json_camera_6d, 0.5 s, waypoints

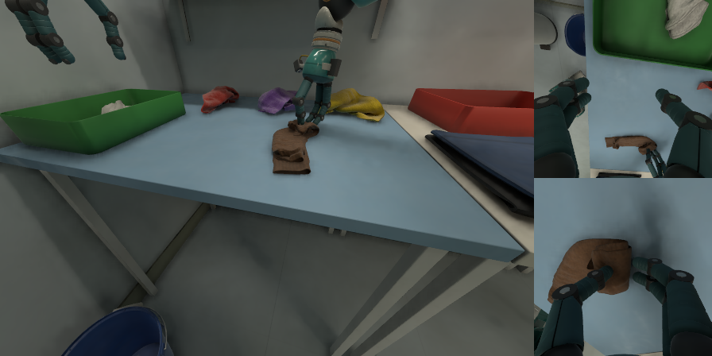R 105 -152 461, -15 87 48, 77 -20 61, 26, tips 0 -22 145, 12 21 146, -12 21 147. L -303 -219 307, 0 81 58, 17 -58 80, 90, tips 0 54 145, 12 -53 147, -12 -53 147. Base. Head -20 35. Camera 175, 0 -81 -58
{"right": {"position": [0.105, -0.152, 0.461], "rotation": [-0.623, -0.454, 0.637, 0.769, -0.204, 0.606], "gripper": 0.026, "thumb": [0.000, -0.022, 0.145], "index": [0.012, 0.021, 0.146], "middle": [-0.012, 0.021, 0.147]}, "left": {"position": [-0.303, -0.219, 0.307], "rotation": [-0.986, -0.102, 0.135, 0.169, -0.576, 0.800], "gripper": 0.090, "thumb": [0.000, 0.054, 0.145], "index": [0.012, -0.053, 0.147], "middle": [-0.012, -0.053, 0.147]}, "base": [0.000, 0.000, 0.000], "head": [-0.349, 0.619]}

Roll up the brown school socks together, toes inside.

{"right": {"position": [0.103, -0.139, 0.468], "rotation": [-0.624, -0.453, 0.637, 0.768, -0.206, 0.606], "gripper": 0.026, "thumb": [0.000, -0.023, 0.145], "index": [0.012, 0.021, 0.147], "middle": [-0.012, 0.021, 0.147]}, "left": {"position": [-0.303, -0.219, 0.307], "rotation": [-0.984, -0.108, 0.140, 0.177, -0.578, 0.797], "gripper": 0.090, "thumb": [0.000, 0.054, 0.145], "index": [0.012, -0.052, 0.147], "middle": [-0.012, -0.052, 0.147]}, "base": [0.000, 0.000, 0.000], "head": [-0.348, 0.619]}
